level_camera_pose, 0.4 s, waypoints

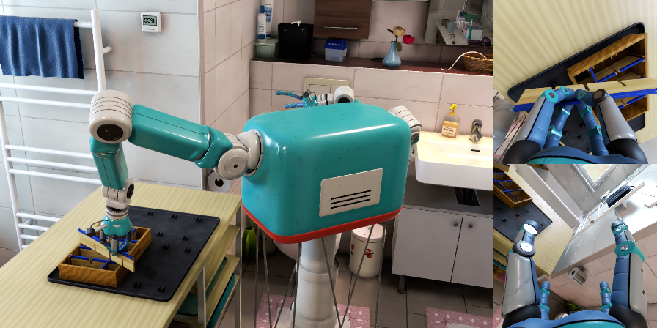R 140 554 1820, -93 30 20, 21 -1 98, 126, tips 0 -73 123, 72 0 123, 0 72 123, -72 0 123. L -365 824 1331, -14 98 12, -99 -13 -11, 3, tips 0 8 122, 9 0 122, 0 -9 122, -9 0 123. Base. Camera 1754, 1 38 92, 100 -1 0
R535638705407530520521499598126t500500500i500500500m500500500r500500500 L409706583486598512401487489003t500500500i500500500m500500500r500500500 B500500500

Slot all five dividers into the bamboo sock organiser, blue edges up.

L397706596492598519407485534000t500477483i470500474m500532473r533500471
